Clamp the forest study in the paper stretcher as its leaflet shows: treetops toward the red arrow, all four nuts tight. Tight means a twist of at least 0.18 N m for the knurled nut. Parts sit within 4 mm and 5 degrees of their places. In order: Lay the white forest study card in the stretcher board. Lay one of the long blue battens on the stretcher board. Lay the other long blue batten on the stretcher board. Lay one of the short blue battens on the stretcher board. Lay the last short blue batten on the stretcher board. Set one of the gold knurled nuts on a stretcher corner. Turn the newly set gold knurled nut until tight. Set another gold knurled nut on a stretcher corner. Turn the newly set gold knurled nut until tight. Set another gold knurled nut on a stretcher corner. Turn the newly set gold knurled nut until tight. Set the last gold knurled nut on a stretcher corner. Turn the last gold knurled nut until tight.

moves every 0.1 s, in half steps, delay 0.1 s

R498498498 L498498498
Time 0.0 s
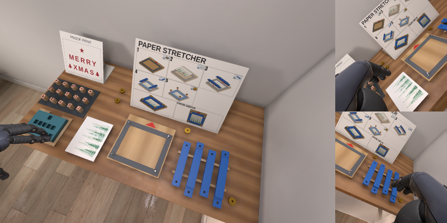C562 R504602212497600509544493590096t515488623i521606624m504606625r487607622l472604602e468617151 L414606273510599501440507420096t515512623i521394624m504394625r487393622l472396602e373604195

B503499499
B509497495
B518493490
B528490485
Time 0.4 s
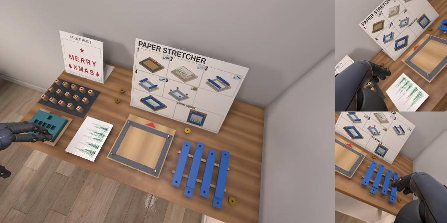C562 R506602213497600509545493589096t515488623i521606624m504606625r487607622l472604602e469616152 L415605274510599501439507421096t515512623i521394624m504394625r487393622l472396602e374604197

B536486481
B543484478
B549482475
B553480473
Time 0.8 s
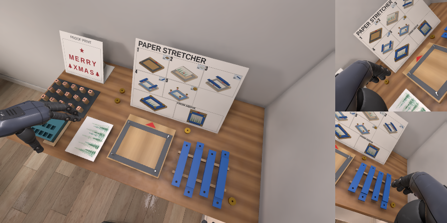C562 R518602224497600509550493586096t515488623i521606624m504606625r487607622l472604602e477616164 L432606291510599500435507425096t515512623i521394624m504394625r487393622l472396602e385604213

B554478471
B555478470
B555479471
B553480472
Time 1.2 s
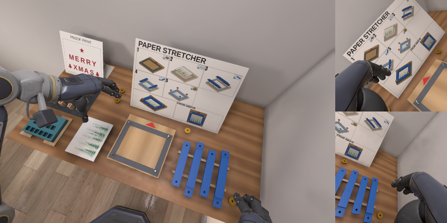C562 R538602237498600509558493581096t515488623i521606624m504606625r487607622l472604602e491616180 L458606311510599499428507431096t515512623i521394624m504394625r487393622l472396602e403604238

B550481474
B545483477
B538486480
B530489484
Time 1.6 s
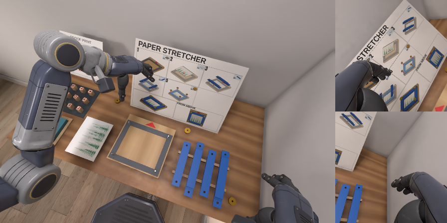C562 R556603248499600509564494577096t515488623i521606624m504606625r487607622l472604602e505616195 L482606328510599498423507436096t515512623i521394624m504394625r487393622l472396602e422604259

B521492489
B512496493
hold
hold
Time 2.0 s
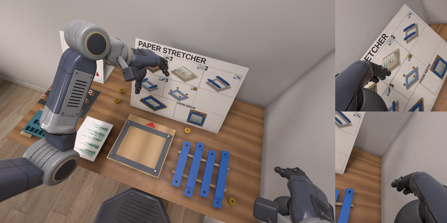C562 R563603251499600509566494575096t515488623i521606624m504606625r487607622l472604602e512617201 L491606333510599498421507439096t515512623i521394624m504394625r487393622l472396602e431604268

R496498498
hold
hold
hold
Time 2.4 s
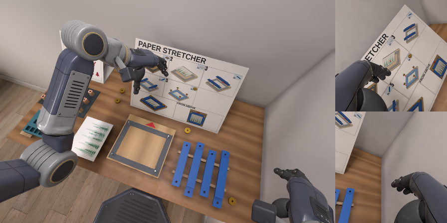C562 R562602250499600510566493575096t515488623i521606624m504606625r487607622l472604602e512616201 L490606333510599498421507439096t515512623i521394624m504394625r487393622l472396602e431604268

hold
hold
hold
Rt500498499i500503498m500501499
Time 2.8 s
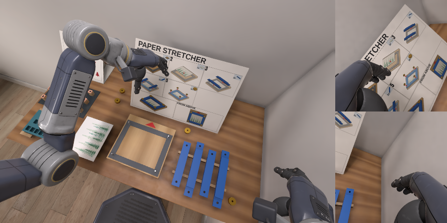C562 R563602251499600510566493575096t515488623i521606624m504606625r487607622l472604602e512616201 L491606333510599498421507439096t515512623i521394624m504394625r487393622l472396602e431604269

Rt500491496i500511495m500507497r500504498l500501499
Rt500483491i500519488m500515491r500509495l499507495
Rt501481487i500521486m500517489r500518488l499511492
Rt501484487i500515487m500516487r500519486l498519484
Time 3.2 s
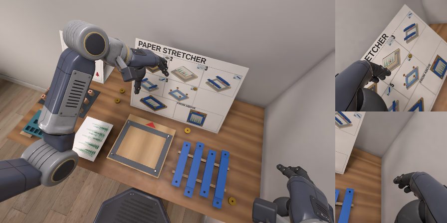C562 R563602251499600510566493575096t515476617i521618618m504617620r487613618l472606601e512616201 L491606333510599498421507439096t515512623i521394624m504394625r487393622l472396602e431604269

Rt499491492i500508492m500511491l499514487
Rt498496496r500508493l499508492
Rt499499499r500503497l499504495
R498500500t500502501i500497502m500497502r500497503l500500501
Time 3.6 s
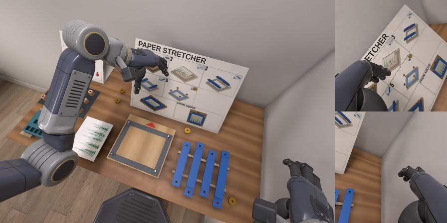C562 R563602251499600510566493575096t514464607i521630607m504630609r487630605l470622587e512616201 L491606333510599498421507439096t515512623i521394624m504394625r487393622l472396602e431604269

R488502503500496500500i500498501m500499500r500495504l500499501 L486496497504500498500
R473506508500490500500t500510507i500494504m500496502 L469494491510500497500
R448514516500480498500t500503504i500497503m500497503 L443488485520498496500
R426520526498470498500t500509506i500496503m500497502 L418484479527498494500
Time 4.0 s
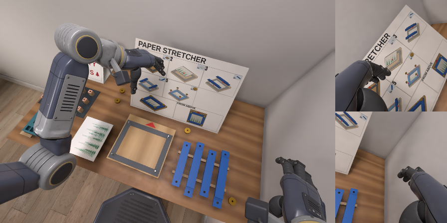C562 R559604252499600509562493578096t515469611i521626610m504627610r487626608l470621588e510617200 L487605332512599504421512439096t515512623i521394624m504394625r487393622l472396602e429606267

R413524531498466500500t501497498i500501500m500500501 L402482475533498493500
R409526532500464500500t500504502i500497502m500498501 L396484475535498491500
R407528534500462498500t500496498i500501500m500500501 L396484477533498493500
R407528536498462498500 L396482477531498493500
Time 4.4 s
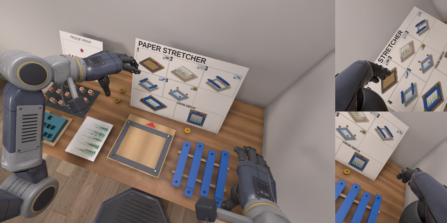C562 R540609259498600508539494592096t515472613i521623612m504625612r487626609l470621588e502616190 L465601328517594529424531443096t515512623i521394624m504394625r487393622l472396602e418614252

R407530534498462500500 L396482477523498494500
R407530534500462500500 L395482479512498495500
R409528534500462500500 L393482481506498495500
R409528534498462500500 L393482481501498494500
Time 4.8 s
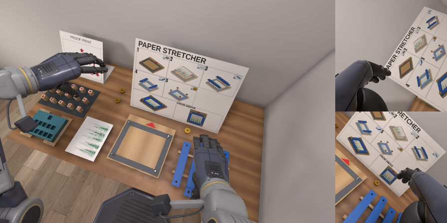C562 R520616267497600505511495599096t515468611i521625612m504626613r487626609l470621588e501615183 L443597324521588543427543448096t515512623i521394624m504394625r487393622l472396602e412616238

R409528534498462500500 L397482481499498494500
R407528534500462500500 L405482482499498494500
R407528534500462500500 L425486486
R409528534500462500500 L449490490498500498500
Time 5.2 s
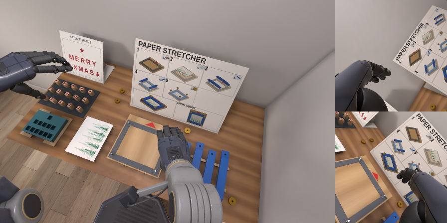C562 R499623275497600502482497598096t515468611i521625612m504626613r487626609l470621588e505615185 L421593321524586544430547447096t515512623i521394624m504394625r487393622l472396602e412616240

R409528534500464500500 L474494494
R409526534502464500500 L492498497
R409526532502462500500
R409528534500462498500
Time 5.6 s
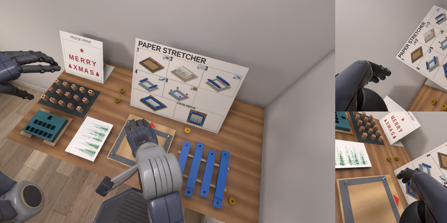C562 R479629283497600501455498589096t515468611i521625612m504626613r487626609l470621588e510617194 L416592320525586544430547446096t515512623i521394624m504394625r487393622l472396602e411616244

R409528534500464498500
R409528534502464500500
R409526534502462500500
R409526534502462500500
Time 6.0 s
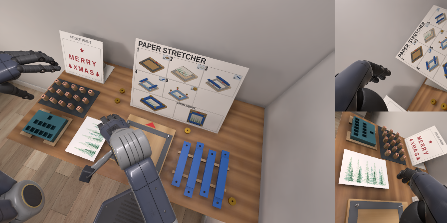C562 R459635291499600500432499573096t515468611i521625612m504626613r487626609l470621588e513616210 L416592320525587543430547446096t515512623i521394624m504394625r487393622l472396602e411616244

R409526534500462500500
R409526534500462500500
R413528535502464500500
R417530533502466502500
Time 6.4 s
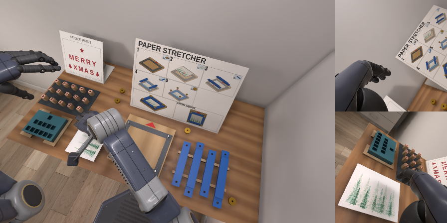C562 R439642299501600499413501550096t515468611i521625612m504626613r487626609l470621588e511610229 L416592320525587543430547446096t515512623i521394624m504394625r487393622l472396602e411616244

R433532526502474502500
R454536518502482502500
R477534508502490502500
R494526501
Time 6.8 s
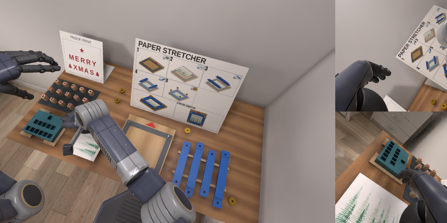C562 R425650304501600500406501533096t515468611i521625612m504626613r487626609l470621588e503603241 L416592320525587543430547446096t515512623i521394624m504394625r487393622l472396602e411616244

R502514500
hold
R502498498500500500500
hold
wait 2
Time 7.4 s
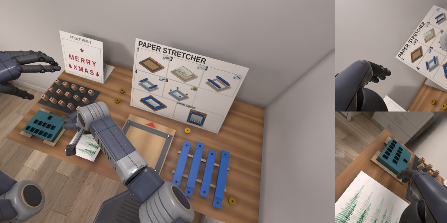C562 R425653304500600500406500533096t515468611i521625612m504626613r487626609l470621588e502602241 L416592320525587543430547446096t515512623i521394624m504394625r487393622l472396602e411616244

L502498496
R502498496 L503496494
hold
R500498496
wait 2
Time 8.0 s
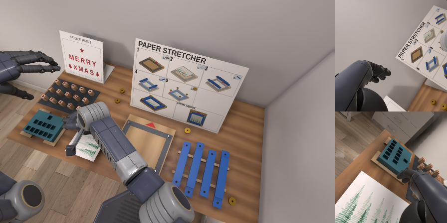C562 R425653304500600500406500533096t515468611i521625612m504626613r487626609l470621588e503602241 L416592320525587543430547446096t515512623i521394624m504394625r487393622l472396602e411616244

R500504496
R498510496
R496518496
R496526496
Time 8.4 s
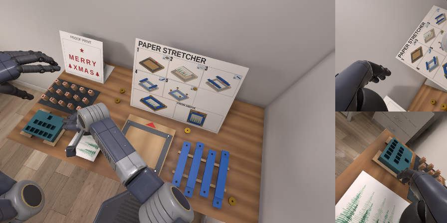C562 R425654304501600500406501533096t515468611i521625612m504626613r487626609l470621588e502603241 L416592320525587543430547446096t515512623i521394624m504394625r487393622l472396602e411616244

R497530494
R499532494
R500528496
R500522498
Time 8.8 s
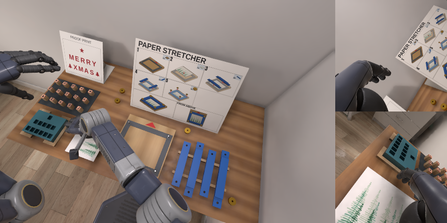C562 R424661303501600500406501533096t515468611i521625612m504626613r487626609l470621588e501603240 L416592320525587543430547446096t515512623i521394624m504394625r487393622l472396602e411616244

R500516498
R500508498
hold
R502500498
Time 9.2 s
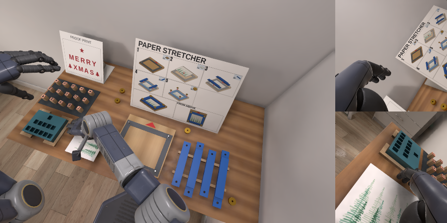C562 R424664303500600500406500533096t515468611i521625612m504626613r487626609l470621588e500603240 L416592320525587543430547446096t515512623i521394624m504394625r487393622l472396602e411616244

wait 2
Rt500504503i500495504m500495504r500497503l501498502
Rt500510507i500488509m500488509r500489509l502491509
R500498496t500507505i500498501m500499500r500493505l501495506
Rt500503501i500500499m500501498r500495504l501495504
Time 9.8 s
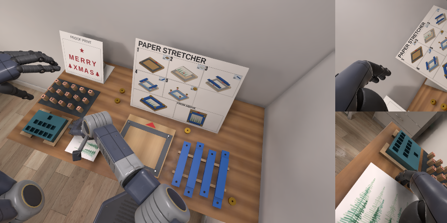C562 R424665303500600500406500533096t515474616i521618617m504618619r487620614l472616593e500603240 L416592320525587543430547446096t515512623i521394624m504394625r487393622l472396602e411616244

Rt500503500i500499499m500501498r500497502l500497503
Ri500498501
Rt500502501r500498501
Rr500498501
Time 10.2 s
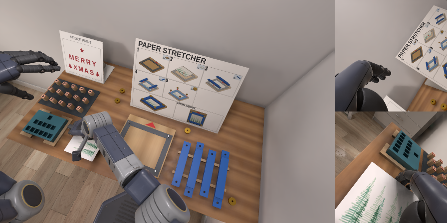C562 R424665303500600500406500533096t515476616i521618616m504619617r487617616l472612597e500603240 L416592320525587543430547446096t515512623i521394624m504394625r487393622l472396602e411616244

Rt500502501i500499501l500499500
Rt500502501i500498501m500499501l500499501
Rr500497501
hold
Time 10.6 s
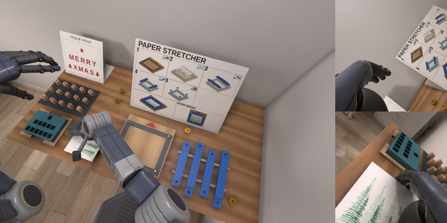C562 R424664303500600500406500533096t516477617i521618616m504619617r487617616l472611597e500603240 L416592320525587543430547446096t515512623i521394624m504394625r487393622l472396602e411616244

Ri500498501
Rt499501500
R502496498r501498501
R502490498t498501500
R500476498
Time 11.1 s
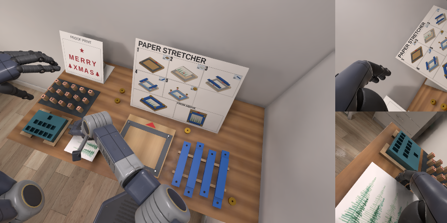C562 R424664303500600500406500533096t516477617i521618616m504618618r487617616l472611598e500603240 L416592320525587543430547446096t515512623i521394624m504394625r487393622l472396602e411616244

R500464498
R500450498
R500444496
R502452498
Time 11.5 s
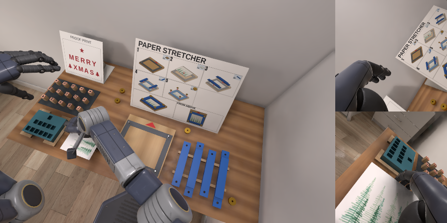C562 R424655303500600500406500533096t515477617i521618616m504618618r488617616l472611598e501603240 L416592320525587543430547446096t515512623i521394624m504394625r487393622l472396602e411616244

R502466498e509494509
R500480498t499500500r500496501
hold
hold
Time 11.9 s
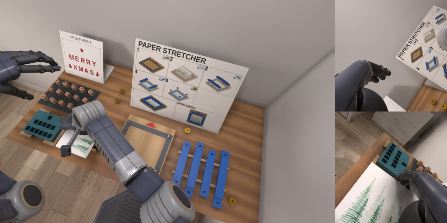C562 R424649303500600500406500533096t515477617i521618616m504618618r488617616l472611598e503602242 L416592320525587543430547446096t515512623i521394624m504394625r487393622l472396602e411616244

Rr500498501
R502498496t500501500r500499501
R506492497500504500500
R510486497500508500500r500497501
R520480496500516502500t499500500
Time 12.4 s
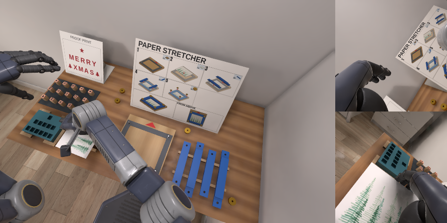C562 R424649303500600500406500534096t515477616i521618616m504618618r487617616l472611598e503602242 L416592320525587543430547446096t515512623i521394624m504394625r487393622l472396602e411616244

R531478493500524500500
R539480491500532500500
R543482492500536500500r501498501
R545482492500538500500
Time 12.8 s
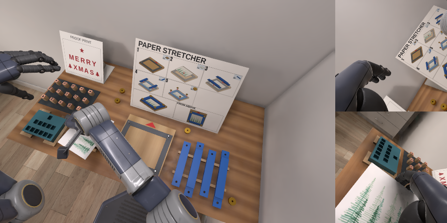C562 R430645302500600500413500550096t515477616i521618616m504618618r487616616l472611598e507606236 L416592320525587543430547446096t515512623i521394624m504394625r487393622l472396602e411616244

R545484492500536498500
R545484492500536498500r500498501
R545484492500538500500
R545484492500538500500
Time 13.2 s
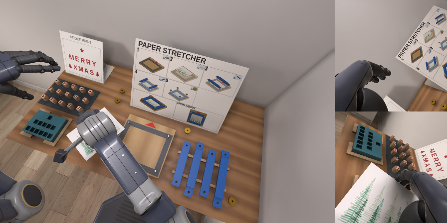C562 R440641301500600500431500572096t515477616i521618616m504618618r488616616l472611598e509610228 L416592320525587543430547446096t515512623i521394624m504394625r487393622l472396602e411616244

R545486492500536498500r500497501
R545488492500536498500
R545494492500536500500
R545502490500536500500r500498501
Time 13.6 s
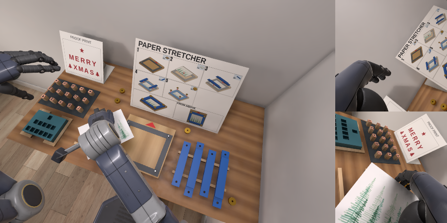C562 R450638300500600500454500589096t515477616i521618616m504618618r487616616l472611598e510613221 L416592320525587543430547446096t515512623i521394624m504394625r487393622l472396602e411616244

R545508490500538498500
R545512492500538498500t498501500
R545512492500536500500
R545512492500536500500
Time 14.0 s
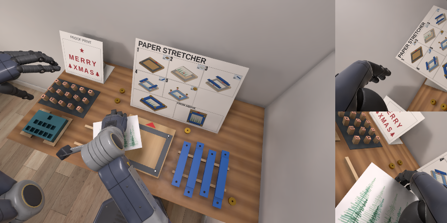C562 R459640298500600500481500598096t515477616i521618616m504618618r487616617l472611598e511615214 L416592320525587543430547446096t515512623i521394624m504394625r487393622l472396602e411616244

R545512492500538500500
R545514492500538500500t500501500
R545514492500536498500
R541514491500534498500
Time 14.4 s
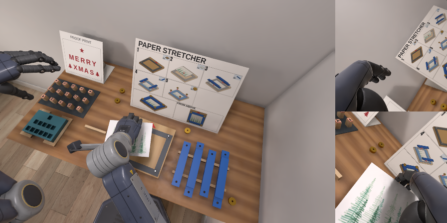C562 R469643297499600500510500600096t514477616i521618616m504618618r487616616l472611598e511616209 L416592320525587543430547446096t515512623i521394624m504394625r487393622l472396602e411616244

R537518493500532500500t499500501i501499501
R529528494500524500500
R520536496500516498500
R510532497t499502501i500498501m500499501l500499501
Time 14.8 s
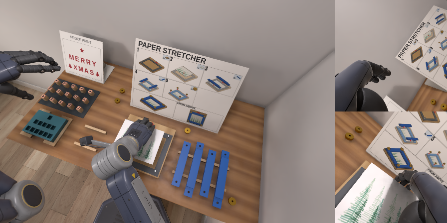C562 R477648296500600500532500595096t515477617i522618617m504618618r487616617l472611598e511616206 L416592320525587543430547446096t515512623i521394624m504394625r487393622l472396602e411616244

R502524496500502500500
R500512496t500502501m500499501
Rr501497501
hold
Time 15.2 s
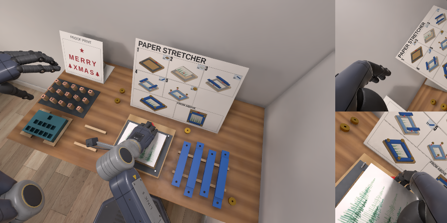C562 R478653295500600500536500593096t515477617i522618617m504618618r487616617l472610599e511616205 L416592320525587543430547446096t515512623i521394624m504394625r487393622l472396602e411616244

hold
R500502498500498498500i499498501r500498501
R500506500499498494500
R498514500499498490500
R498518498497498488500r500497501
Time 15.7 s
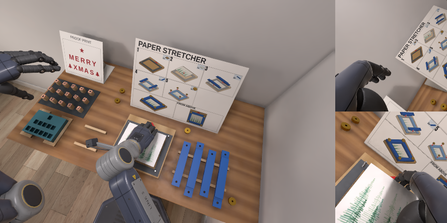C562 R478654295502600499535500594096t515477617i521617617m504617619r488616617l472610599e511616205 L416592320525587543430547446096t515512623i521394624m504394625r487393622l472396602e411616244

R498520498497498490500
R500520500499498492500
R500518498
R500514498500500498500
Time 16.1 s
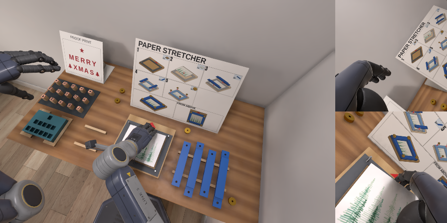C562 R478658296510599498533499594096t515477617i521617617m504617619r487616617l472610599e510616207 L416592320525587543430547446096t515512623i521394624m504394625r487393622l472396602e411616244

R500510496
R500504498
R500502498
Rt497502500i501499500r500498501
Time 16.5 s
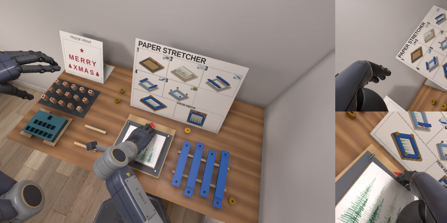C562 R478661295511599498533499594096t515477617i521617617m504617619r487616617l472610599e510616207 L416592320525587543430547446096t515512623i521394624m504394625r487393622l472396602e411616244

Rt500501500i500499500r500499500
Rt500499500i500501500m500501500r500501499l500501499
Rt498497499i500502499m500502498r500502498l500502498
Rt501496498i500503498m500504497r500503498l500504497
Rt504495497i500504496m500505496r500504497l500506495
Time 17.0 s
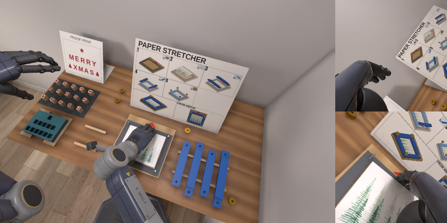C562 R478661296511599497533499594096t514475617i521619616m504619618r487617615l472609599e510616208 L416592320525587543430547446096t515512623i521394624m504394625r487393622l472396602e411616244

Rt500496497i500503498r500506496l500507494
Rt499498498r500504497l500506494
Rl499505496
Rl499504496
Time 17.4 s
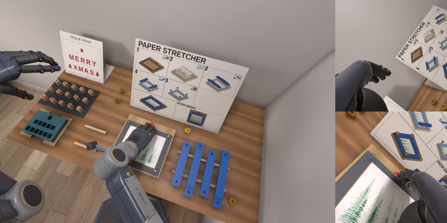C562 R478661295511599498533499594096t515471613i521623614m504623614r487623611l472615594e510616208 L416592320525587543430547446096t515512623i521394624m504394625r487393622l472396602e411616244

Rl499504496
hold
Rl500501499
hold
R500500496498500500500
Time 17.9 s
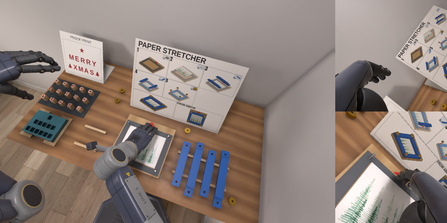C562 R478661295511599498533499594096t515471613i521623614m504623614r487623611l471619590e510616208 L416592320525587543430547446096t515512623i521394624m504394625r487393622l472396602e411616244

R500502496496500502500
R500502496494500501500
R500502496496500502500
hold
